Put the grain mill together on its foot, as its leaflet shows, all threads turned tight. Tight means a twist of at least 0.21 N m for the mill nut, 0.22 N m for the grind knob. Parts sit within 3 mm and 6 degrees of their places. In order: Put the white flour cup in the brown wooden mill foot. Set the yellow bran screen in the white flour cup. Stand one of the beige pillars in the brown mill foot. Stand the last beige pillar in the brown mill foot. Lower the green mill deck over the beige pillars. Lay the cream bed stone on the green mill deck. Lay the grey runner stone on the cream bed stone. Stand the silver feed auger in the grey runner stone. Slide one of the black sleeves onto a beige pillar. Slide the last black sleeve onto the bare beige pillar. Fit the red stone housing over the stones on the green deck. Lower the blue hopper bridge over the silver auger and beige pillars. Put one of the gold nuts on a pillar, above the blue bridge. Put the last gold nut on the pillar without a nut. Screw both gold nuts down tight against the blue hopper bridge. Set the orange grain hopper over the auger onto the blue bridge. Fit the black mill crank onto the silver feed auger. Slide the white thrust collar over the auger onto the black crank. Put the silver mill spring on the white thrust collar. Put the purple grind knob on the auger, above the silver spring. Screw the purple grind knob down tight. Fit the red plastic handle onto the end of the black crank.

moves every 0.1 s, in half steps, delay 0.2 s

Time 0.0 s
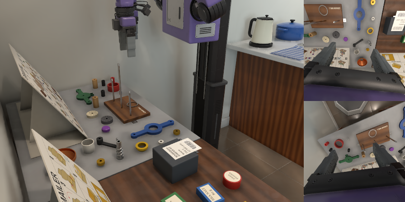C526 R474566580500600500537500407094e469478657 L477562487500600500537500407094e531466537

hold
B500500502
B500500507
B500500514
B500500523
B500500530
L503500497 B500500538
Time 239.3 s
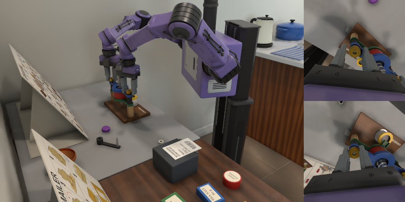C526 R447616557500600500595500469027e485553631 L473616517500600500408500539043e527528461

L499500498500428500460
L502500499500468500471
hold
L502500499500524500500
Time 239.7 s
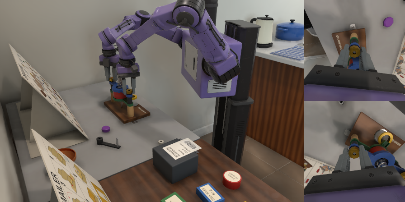C526 R447616557500600500595500469027e485553631 L473616517500600500404500473030e531522470

L502500499500566500500
L502500499500608500500
L502500499500630500500
L502500499498638501500e472552440
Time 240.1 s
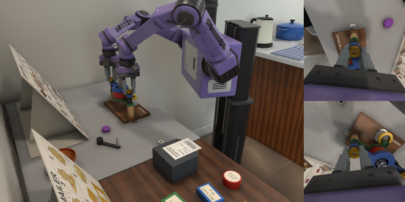C526 R447616557500600500595500469027e485553631 L473616517499600500402499480029e530522469

L502500499498638501500
L500500500498638501500
L500500500500638500500
L500500500499640498500e477558458
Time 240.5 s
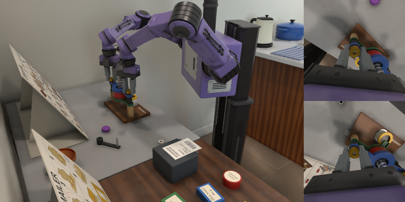C526 R447616557500600500595500469027e485553631 L473616517499600500415500552029e526530460

L500500500499638498500
L500500500500638500500
L500500500500636500500
L500500500500636500500e484556472
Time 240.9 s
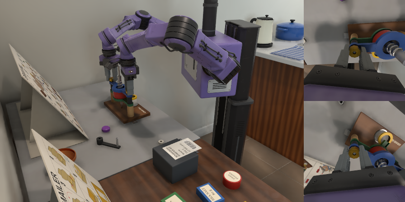C526 R447616557500600500595500469027e485553631 L473616517500600500477500597029e523539453

L500500500500636500500
L500500500500638500500
L500500500500638500500
L500500500500614500500
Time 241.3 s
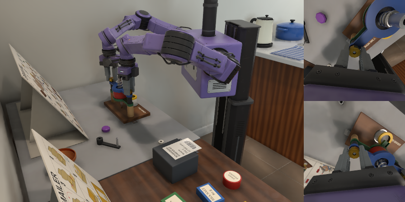C526 R447616557500600500595500469027e485553631 L473616517500600500553500585029e520548448

L500500500500570500500e492528492
hold
L500500500500508500500
hold
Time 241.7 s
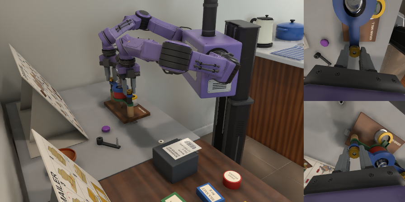C526 R447616557500600500595500469027e485553631 L473616517500600500594500533029e518554446

hold
L500500500500500500513
hold
hold
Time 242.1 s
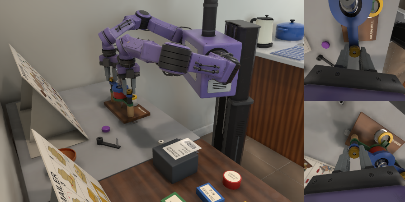C526 R447616557500600500595500469027e485553631 L473616517500600500595500530029e518555446

hold
L500500500500492500500
L500500500500456500500
L501500502500414500500
